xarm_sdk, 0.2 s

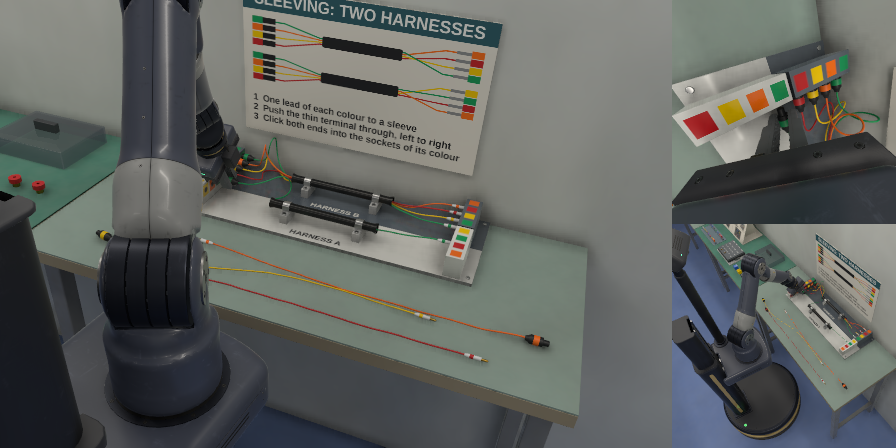R 545 237 43, 50 7 -86, 86 9 50, 14. Base. Camera -381 -430 691, 76 34 -55, 44 -89 6
arm.set_servo_cartesian([545.1, 237.4, 43.0, 149.8, -0.5, 96.6])
arm.set_gripper_position(111)
base.move(0.0, 0.0, 0.0)

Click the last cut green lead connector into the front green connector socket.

arm.set_servo_cartesian([544.8, 243.3, 43.1, 149.9, -0.5, 96.5])
arm.set_gripper_position(0)
base.move(0.0, -0.1, 0.0)
